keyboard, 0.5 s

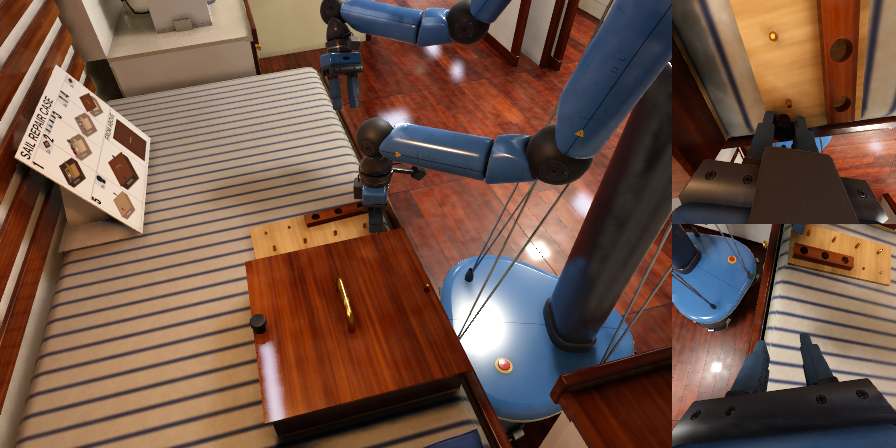R -15 605 1053, 6 85 -53, -82 -26 -51, 40. L 43 726 742, 0 100 -1, 12 1 99, 26. Base. Camera 1484, -5 70 71, 100 7 0

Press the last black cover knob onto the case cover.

L> d3 r56 s7 i1 x4
